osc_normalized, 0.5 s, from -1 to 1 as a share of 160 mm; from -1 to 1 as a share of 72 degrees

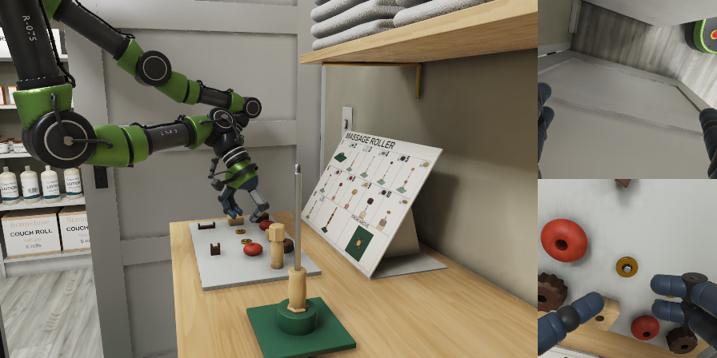R 506 -164 74, 9 10 -99, -39 92 5, 36, tips 0 -27 130, 12 26 130, -12 27 130. L 637 242 107, 0 0 -100, -100 0 0, 126, tips 0 75 145, 12 -74 147, -12 -74 147. Base. Camera 141 -995 378, 45 87 -22, 89 -46 -1

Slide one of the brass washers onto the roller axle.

[0.015, 0.024, -0.186, 0.000, 0.000, 0.000, 0.42, 0.000, 0.000, 0.000, 0.000, 0.000, 0.000, 0.000, 0.000, 0.000, 0.000, 0.000, 0.000, 0.000, 0.000, 0.000, -1.00, 0.000, 0.000, 0.000, 0.000, 0.000, 0.000, 0.000, 0.000, 0.000, 0.000, 0.000, 0.000]
